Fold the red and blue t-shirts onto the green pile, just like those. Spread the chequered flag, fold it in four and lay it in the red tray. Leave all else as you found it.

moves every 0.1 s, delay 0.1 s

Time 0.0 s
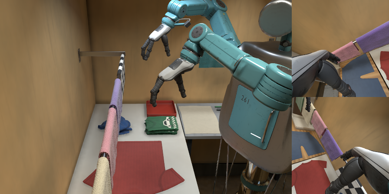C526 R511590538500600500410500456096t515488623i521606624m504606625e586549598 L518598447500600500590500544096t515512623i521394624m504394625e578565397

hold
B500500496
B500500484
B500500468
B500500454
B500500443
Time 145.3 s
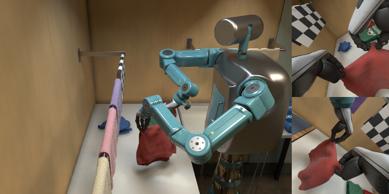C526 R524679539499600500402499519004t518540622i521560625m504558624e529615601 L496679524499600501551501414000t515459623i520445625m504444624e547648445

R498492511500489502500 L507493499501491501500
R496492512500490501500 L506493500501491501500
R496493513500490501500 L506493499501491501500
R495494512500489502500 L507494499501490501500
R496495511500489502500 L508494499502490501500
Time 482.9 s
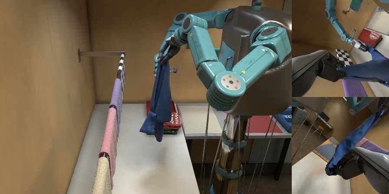C526 R520658563498597474492474404000t516542623i521556625m504553623e553573643 L516588510450587500515509402000t514459624i526452625m504449625e557581426

hold
hold
hold
hold
hold
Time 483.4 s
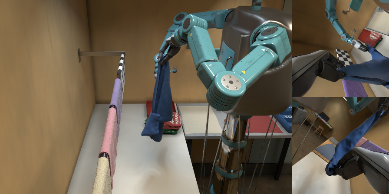C526 R520658563498597474492474404000t516542623i521556625m504553623e553573643 L516588510450587500515509402000t514459624i526452625m504449625e557581425

R500504496
R500508491499500500500
R499513486498500500500
R499515483498500500500
R498516482498500501500
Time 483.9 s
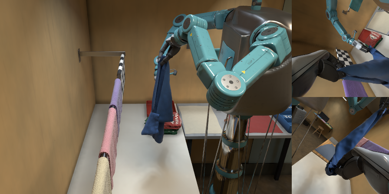C526 R520661560498596473492473404000t516542623i521556625m504553623e552577641 L516588510450587500515509402000t514459624i526452625m504449625e557581425

R498516482498501501500
R499514485498501501500
R500511488498500500500t501512495i499489496m500499500
R500506493499500500500t500509497i500491497m500500501
R500503497t500508497i500492497
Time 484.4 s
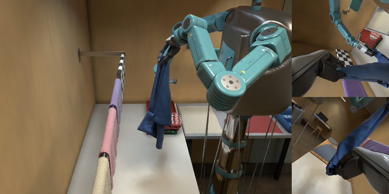C526 R519668551498595469492469405000t516542623i521556625m504553623e551586635 L516588510450587500515509402000t514459624i526452625m504449625e557581426

Rt500504499i500495498m500502501
R500502499t499498501i500500499m500504501
Rt499489501i500507500m500510501
R500501498t499493501i500504501m500504501
R500501498t500490501i500508501m500507501
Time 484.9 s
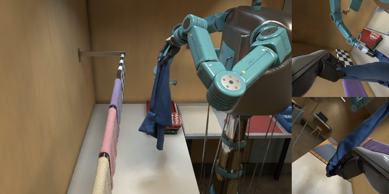C526 R519669550497595469492469405004t515539624i521557625m504558625e551587634 L516588510450587500515509402000t514459624i526452625m504449625e557581426

R501502498t500496500i500503500m500502500
Rt500492500i500507500m500507500
R500501500t500493500i500506500m500506500
Rt500495500
hold
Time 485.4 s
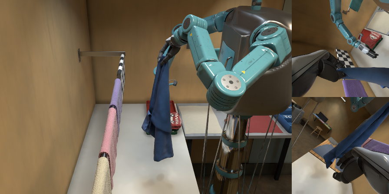C526 R519670550497595469492469405025t515527624i521567625m504567625e550587633 L516588510450587500515509402000t514459624i526452625m504449625e557581425

hold
R500499501t500498500i500501500m500501500
R502496505498501500500
R505493511495502501500t500498500i500502500m500502500
R508490516493503501500t500498500i500502500m500502500 L500499501
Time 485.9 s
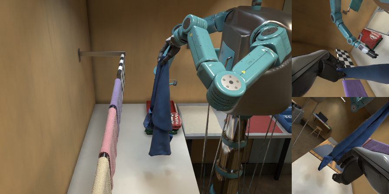C526 R519669550497595468492468406031t515524624i521570625m504570626e551587634 L516588510450587500515509402000t514459624i526452625m504449625e557581425

R509487520492503501500t500498500i500503500m500503500
R509486522491503501500t501497500
R509486522491504501500i500502500m500502500
R508488519492503501500t500498500i500502500m500502500
R506491514494502500500
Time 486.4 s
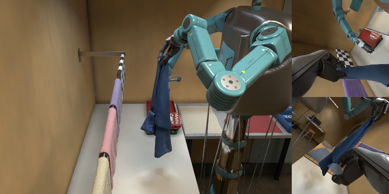C526 R523663560493589456487455412037t515521624i521573625m504573626e564590648 L516588511450587500515509402000t514459624i526452625m504449625e556581426

R503495507497501500500
hold
hold
R500501500
L500500500
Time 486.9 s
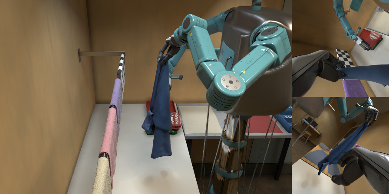C526 R525660563492587451486450414040t515520624i521574625m504574626e568590651 L516588510450587500515509402000t514459624i526452625m504449625e556581426

hold
hold
hold
hold
hold
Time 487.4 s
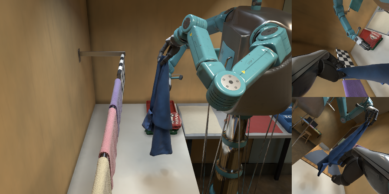C526 R525660564492587451486450414040t515520624i521574625m504574626e568590651 L516588510450587500515509402000t514459624i526452625m504449625e556581426

hold
hold
hold
hold
hold
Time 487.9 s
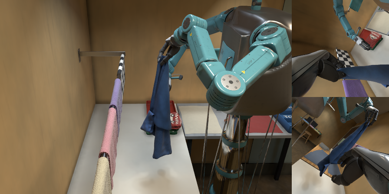C526 R525660564492587451486450414040t515520624i521574625m504574626e568590651 L516588510450587500515509402000t514459624i526452625m504449625e556581426

hold
hold
hold
hold
hold
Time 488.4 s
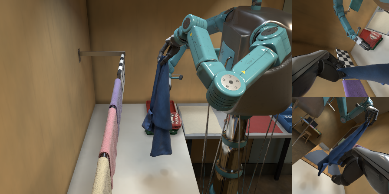C526 R525660564492587451486450414040t515520624i521574625m504574626e568590651 L516588510450587500515509402000t514459624i526452625m504449625e556581426

hold
hold
hold
hold
hold
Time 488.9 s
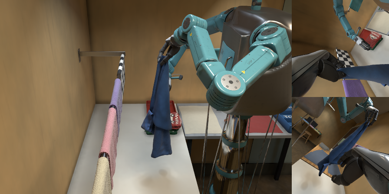C526 R525660564492587451486450414040t515520624i521574625m504574626e568590651 L516588510450587500515509402000t514459624i526452625m504449625e556581426

hold
hold
hold
hold
hold
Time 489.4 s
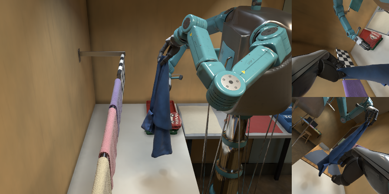C526 R525660564492587451486450414040t515520624i521574625m504574626e568590651 L516588510450587500515509402000t514459624i526452625m504449625e556581426

hold
hold
hold
hold
hold
hold
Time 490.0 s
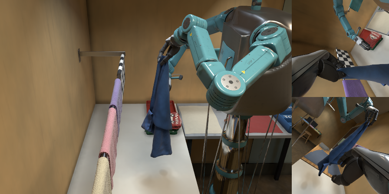C526 R525660564492587451486450414040t515520624i521574625m504574626e568590651 L516588510450587500515509402000t514459624i526452625m504449625e556581426

hold
hold
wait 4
R501500500499501500500 L500500500500498500500
R502501500 L500500500500496500500
R503501501499502500500 L500500501501494500500
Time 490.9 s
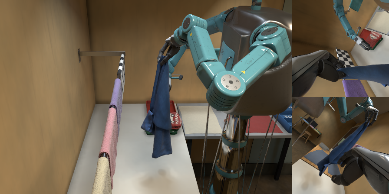C526 R525660563491587451485450415040t515520624i521574625m504574626e569590652 L516588510450587500516509402000t514459624i526452625m504449625e556581426

R503501500498502501500 L499499501502491499500
R505502500498503501500 L499499501502489499500
R506503500498503501500 L499499501502487499500
R507503500497504501500 L499500501502485498500
R507503501497504500500 L498500501503485498500
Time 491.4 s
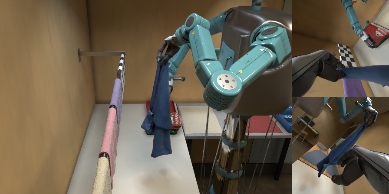C526 R527661563488585449482447417040t515520624i521574625m504574626e573593653 L515588511452588494533511406000t514459624i526452625m504449625e554581428

R507503501497504500500 L498500501503485498500
R506503500497504501500 L498499501503485498500
R506503500497504501500 L499499501503484498500
R506503500498504501500 L499500501502484499500
R506503500498504501500 L498500501502485499500
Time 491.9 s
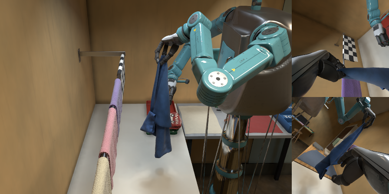C526 R530662564484582445477443421040t515520624i521574625m504574626e579597654 L515588511459590486558514420000t514459624i526452625m504449625e550582434

R506503500497504501500 L498500500502485498500
R505503500497504501500 L498499500503485498500
R505503500497504501500 L498499501503485498500e491492510
R505503500497504501500 L498500501503485498500e491485508
R505503500497504501500 L497499500502484499500e490483508
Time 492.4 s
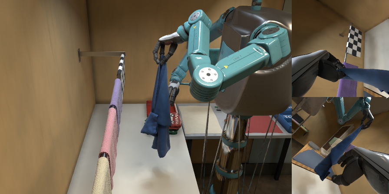C526 R533664564478579443472439426040t515520624i521574625m504574626e586602654 L514588511466592480578515439000t514459624i526452625m504449625e545580441

R505503500498504501500 L498500500502484498500e491483509
R504503501498504501500 L498500501503485498500e492483508
R504503501498504501500 L498500501503485500500e493484507
R504503500498503501500 L498500500503485502500e494486507
R504502499498503501500 L498498500504485503500e495485506
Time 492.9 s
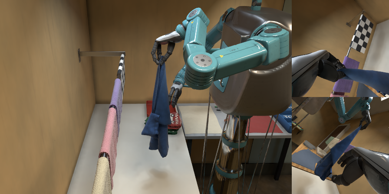C526 R535666564472576441468435431040t515520624i521574625m504574626e594606654 L513588511475594476593516467000t514459624i526452625m504449625e540570446

R504503499498503501500 L498500500504486503500e495480505
R504503499498503501500 L498500500504486503500e496470505
R503503499498502501500 L499500500504485503500e496467505
R503502498498502501500 L499498500505485503500e498467508
R503504498498503501500 L499500500504485503500e498470509
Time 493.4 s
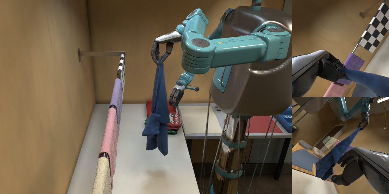C526 R537666563469574440466432435040t515520624i521574625m504574626e598609653 L512588511476594476597523491000t514459624i526452625m504449625e538559448

R504503497 L498499500504485503500e499469511
R503503498499502501500 L498500500504485503500e500471513
R503502498498503501500 L498500500504486503500e500477513
R503503497498503501500 L498499500504486503500e500480513
R503502496498503501500 L498499500504485503500e501478515
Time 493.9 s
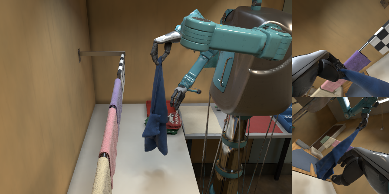C526 R538668562465571439464430438040t515520624i521574625m504574626e602612650 L511588511477594477594528519000t514459624i526452625m504449625e538545454

R503503497 L498500500504485503500e501481515
R503503497498502501500 L498500500504485503500e502482515
R502502497498503501500 L498499500504485503500e502484515
R502503497498503501500 L498499500504486503500e502487514
R501502497499502501500 L498499500504487503500e501491512
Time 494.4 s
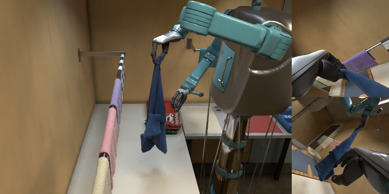C526 R540669560461569439463427442040t515520624i521574625m504574626e606615648 L510588511478595478584530546000t514459624i526452625m504449625e539535462

R502502496499502501500 L499500500503488503500e501492511
R501502497 L499500500503490502500e501493509
R501502498499501500500 L499500500502493501500
L499499501501496501500e502494505
hold
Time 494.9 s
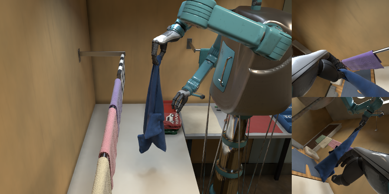C526 R540670559458567439462426445040t515520624i521574625m504574626e609617645 L509588511478595479572531563000t514459624i526452625m504449625e539531467

L500500500500499500500
hold
hold
hold
hold
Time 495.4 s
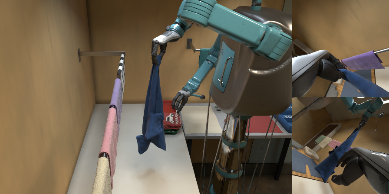C526 R540670559458567439462426445040t515520624i521574625m504574626e609618645 L509588511478595479570531564000t514459624i526452625m504449625e540530468

hold
hold
hold
hold
hold
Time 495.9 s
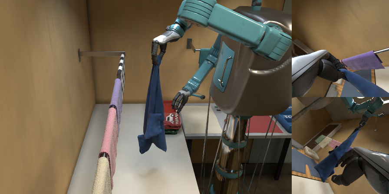C526 R540670559458567439462426445040t515520624i521574625m504574626e609618645 L509588511478595479570531564000t514459624i526452625m504449625e540530468

hold
hold
hold
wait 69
Re507503496
Re514506491
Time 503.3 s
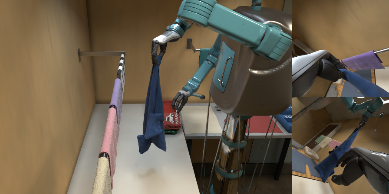C526 R540670559458567439462426445040t515520624i521574625m504574626e609618645 L509588511478595479570531564000t514459624i526452625m504449625e540530468

Re517508489
Re517509488
Re518509486
Re518509484
Re518509482
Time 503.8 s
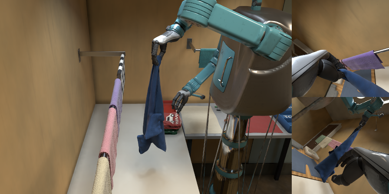C526 R540670559458567438462426445040t515520624i521574625m504574626e617622639 L509588511478595479570531564000t514459624i526452625m504449625e540530468

R500500500500501501500e517509480
Re517509478
R500500500500500500500e517510475
Re517510471
Re516510466
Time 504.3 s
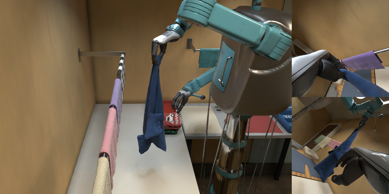C526 R540670559457566439462425445040t515520624i521574625m504574626e626626628 L509588511478595479570531564000t514459624i526452625m504449625e540530468

Re514509462
Re512509459
Re508508456
Re504505467
hold
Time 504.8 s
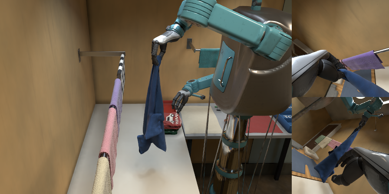C526 R540670559458566438462425445040t515520624i521574625m504574626e633631608 L509588511478595479570531564000t514459624i526452625m504449625e540530468

hold
hold
R499500500499501499500 L500499500501502500500e503495499
R498500500498502498500e500499504 L500498499501504500500e505490497
R498501501496504497500 L501496499500506500500e506488494
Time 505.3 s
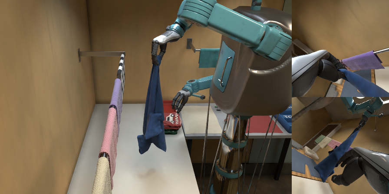C526 R540671559458567438461425446040t515520624i521574625m504574626e633632605 L509588511478595479571530564000t514459624i526452625m504449625e540529468

R498501503495505496500e501499505 L501495499500508500500e507487492
R497502503494506494500e501499507 L501494498501511499500e510484488
R496502503493507493500e500499508 L501492498501513499500e513482484
R495502503491508492500e500499506 L502492497501515499500e512486481
R495502503491509491500e501499505 L502492497501516499500
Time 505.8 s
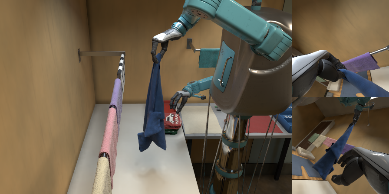C526 R539671560458564436450425457040t515520624i521574625m504574626e633631607 L509585510475596484581529551000t514459624i526452625m504449625e545522462

R495502502491508491500e501499504 L501492497501516499500
R495502502491508492500e500500504 L501493498501515499500
R494502501491509492500e500499503 L501492498500515499500
R494503501492509492500e500499502 L501492498500516499500e508506473
R495503501492508492500e500500502 L501493497501516499500e509509471
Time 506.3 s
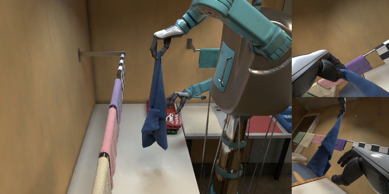C526 R535672561457559432432429481040t515520624i521574625m504574626e633631610 L510581509474596493593527524000t514459624i526452625m504449625e551521447

R494502501491508492500e500500501 L501494497501515499500
R494501501491508491500e500501499 L501492497501515500500
R493502501491507491500e499501498 L501493498500515500500
R493502500491504491500e495501502 L501494498499515501500
R493502500491502490500e492501506 L501493498499515502500
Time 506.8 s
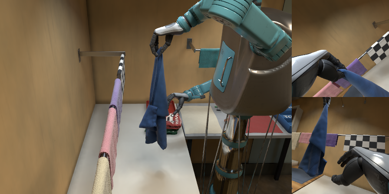C526 R533673561456555429422438500040t515520624i521574625m504574626e633631610 L511577508473596500596527500000t514459624i526452625m504449625e555524436

R493502500491501490500 L501493498499516502500
R493502499491501490500 L502494498498516502500
R492502499491501490500 L502494498498515502500t504480492
R492502499490501490500 L502494498498515503500
R492502499491501490500 L501494498498515503500
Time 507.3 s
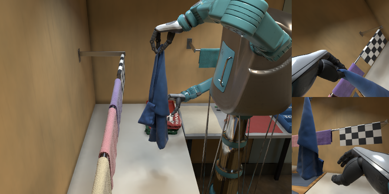C526 R529674561464550421412454511040t515520624i521574625m504574626e628631614 L511574507471595505591530472000t514458624i525453625m504449625e562528426

R492502498491501489500 L501494498498515502500
R492502497491501489500 L501494498498515502500t504480492
R492502497491501490500 L502494498499515502500
R492502497491501490500 L502494498499515502500
R492503497491501490500 L502495498498515502500
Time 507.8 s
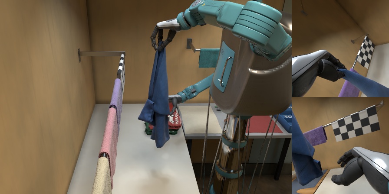C526 R525675559471541414405474519040t515520624i521574625m504574626e621631618 L512571507468594510579532448000t513458624i525453625m504448625e568532419

R492502496491501490500 L502495498498515502500
R492502496491501491500 L502495498498514502500e509503493
R494502497492500492500 L501496498498512502500e507501495
R495501497494500493500 L501496499499510502500e505501497
R496501498496501495500 L501498500499508501500
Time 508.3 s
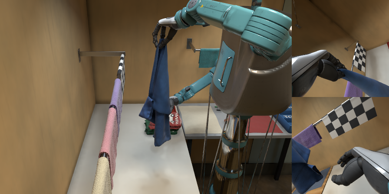C526 R521675557476531408403494523040t515520624i521574625m504574626e614631621 L513568506468593515562533429000t513458624i525453625m504448625e572535414

R498501498497500497500 L500498499499505501500
Lm501509496
R499500500
hold
hold
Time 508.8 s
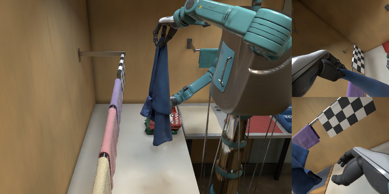C526 R520676556478528407403500523040t515520624i521574625m504574626e612631622 L513567506467593516555533423000t513458624i525453625m504448626e573535414

hold
hold
hold
hold
Lt504480492
hold
hold
Li494512495
hold
hold
hold
Lt504479491
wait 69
R500500497
R500499494500499502500t500499500
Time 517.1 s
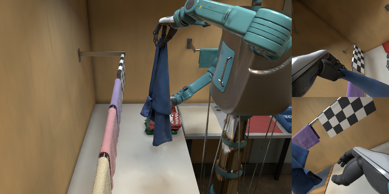C526 R520676556478528407403500523040t515520624i521574625m504574626e612631622 L513568506467593516555533424000t513458624i526453625m504448626e573535414

R499499489499497504500
R498499485499495505500
R497498480499494507500
R497498478499493508500t500499500i500501500m500501500
R497499476498493509500
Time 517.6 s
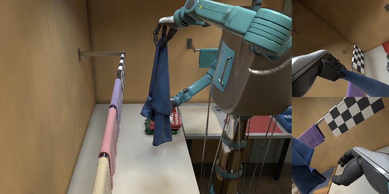C526 R519675550481526405402493517040t515519624i521574625m504574626e609633617 L513568506467593516556533424000t513458624i526453625m504448626e573535414

R497500474498493509500
R497501473499495506500
R496501474500497503500
R497502474
R498503474
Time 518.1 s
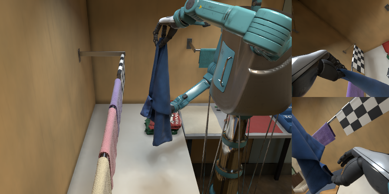C526 R518675536488521403402481508042t515518624i521575625m504575626e602634606 L513568506467593516556533424000t513458624i526453625m504448626e573535414

R497504475
R497505477
R497505480
R498505484
R498503488
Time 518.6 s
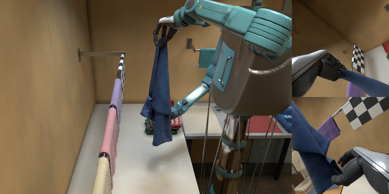C526 R516677524488521403402481507042t515518624i521575625m504575626e598634596 L513568506467593516556533424000t513458624i526453625m504448626e573535414

R499502492
R500501496
hold
hold
hold
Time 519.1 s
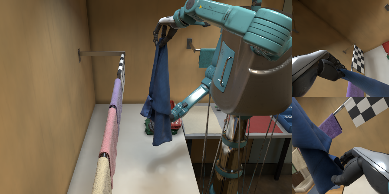C526 R516678520488522403402481507042t515518624i521575625m504575626e596634592 L513568506467593516555533424000t513458624i526453625m504448626e573535414

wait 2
Rt500505500i500495500m500494500
hold
Ri500495500
hold
Rt501507499i500495499m500497499
Rt500499500i500499500m500500499
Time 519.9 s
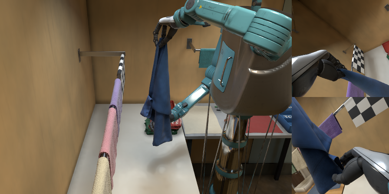C526 R516678520488522403402481507032t515523624i521570625m504570626e596634592 L513568506467593516555533424000t513458624i526453625m504448626e573535414

Rt500503499i500497499m500498499
Rt500499500i500500501m500499500
Rt500503501i500497501m500496501
Rt500502501
Rt500503500
Rt500505499i500494498m500497499
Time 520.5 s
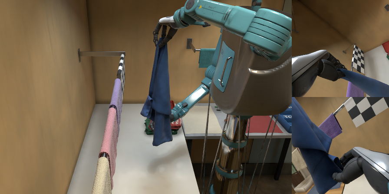C526 R516678520488522403402481507024t515527624i521565626m504565626e596634592 L513568506467593516555533424000t513458624i526453625m504448626e573535414

Rt500501500i500496499
Rt500503501i500497500m500496500
Rt500503500
Rt500502500i500499500m500499500
Rt500509498i499493498m500497499
